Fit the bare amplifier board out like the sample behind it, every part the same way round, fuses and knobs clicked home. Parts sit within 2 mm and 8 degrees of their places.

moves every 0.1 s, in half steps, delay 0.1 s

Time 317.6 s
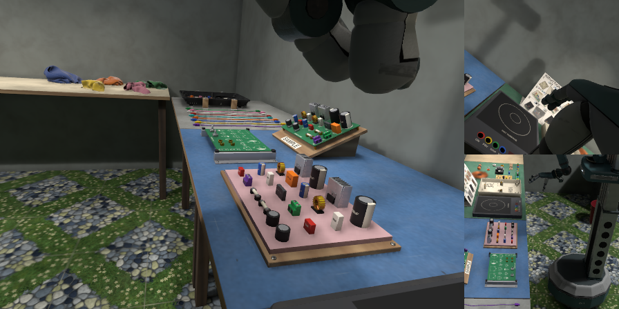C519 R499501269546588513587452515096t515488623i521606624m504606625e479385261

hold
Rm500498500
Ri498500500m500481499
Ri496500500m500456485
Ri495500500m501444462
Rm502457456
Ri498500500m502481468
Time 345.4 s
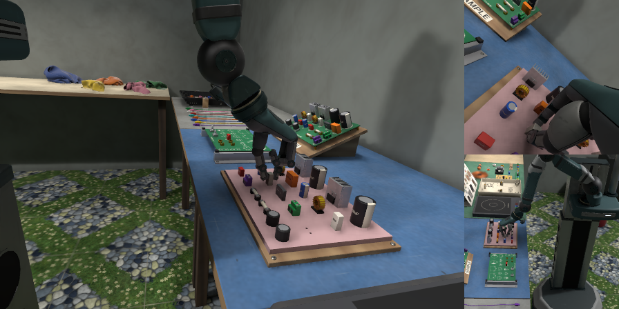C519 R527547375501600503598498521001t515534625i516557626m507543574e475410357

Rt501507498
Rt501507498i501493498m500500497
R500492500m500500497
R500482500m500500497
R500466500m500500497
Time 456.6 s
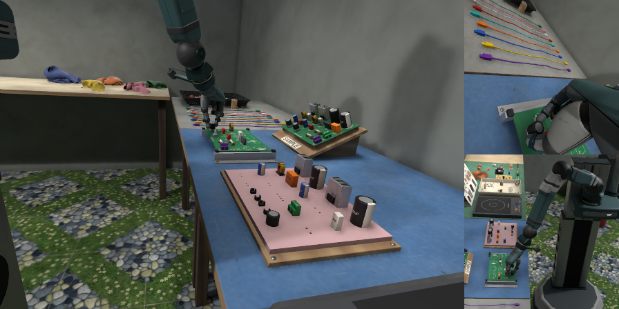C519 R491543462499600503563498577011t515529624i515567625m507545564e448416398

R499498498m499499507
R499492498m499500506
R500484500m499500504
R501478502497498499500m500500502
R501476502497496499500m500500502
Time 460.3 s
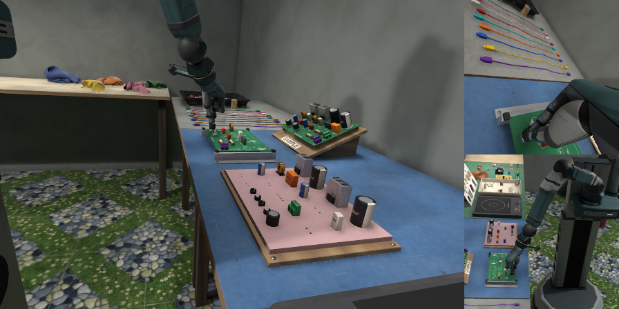C519 R491540462501600502560498580000t515539625i517549625m506544567e447415398

Rt502516494i502489495m500501498
R496534495496498501500i502488495m500501498
hold
hold
R497526497
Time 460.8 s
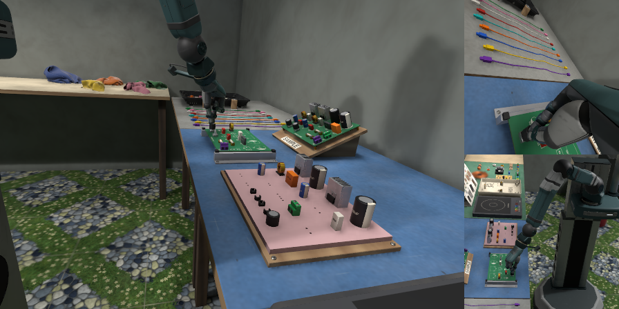C519 R491540462501600502560498580000t516539625i518549625m506545564e448415398

R497518497
R497502497m500500499
R497484497
R497466499i500489495
R499456498t502515495i501488495
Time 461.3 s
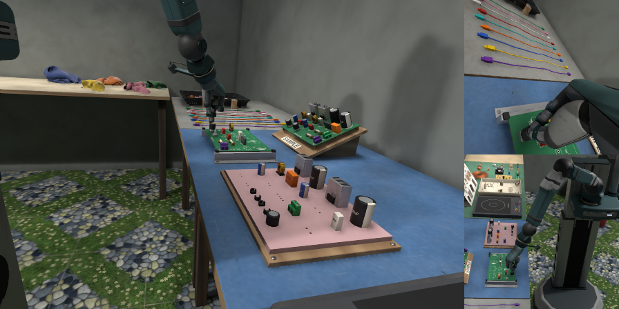C519 R491537462500600500560500580000t515541624i518550625m506545563e446412396

R500464500
R500478500
R500492500
hold
Rt501510497i498490496m500501499
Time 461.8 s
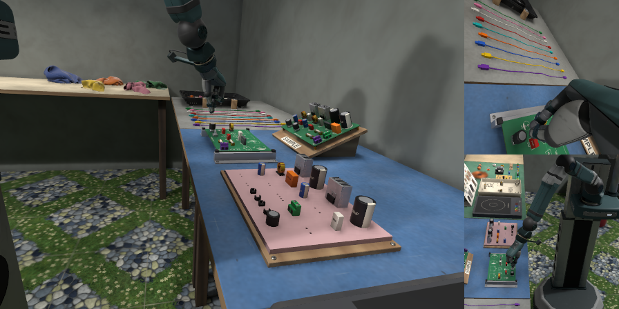C519 R491531462500600500560500580000t515542624i520551626m506545563e445408394

R500500500t500503499i497497499m500500499
Rt500502499i499497499m500500501
R506500492500502500500t500497499i500503500m500499504
R511500484500504500500t500487500i499514501m500498507
R522502470500506500500t500481499i498521500m500499506
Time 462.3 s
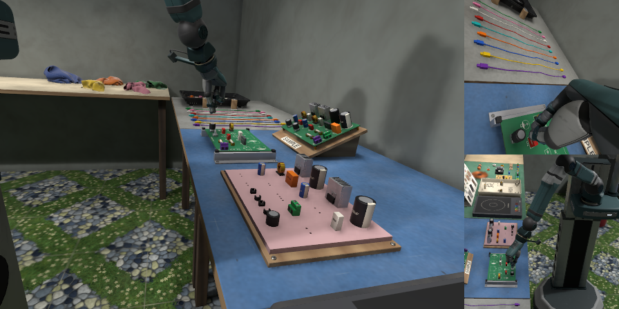C519 R492531460500600500561500579000t514537624i517554626m506544566e446408394

R530502457497506499500t501483500i499519499m500500506
R542502440497510499500i499512499m500501504
R550504429497512499500m500501503
R558504420497514499500m500500502
R562504412497516499500
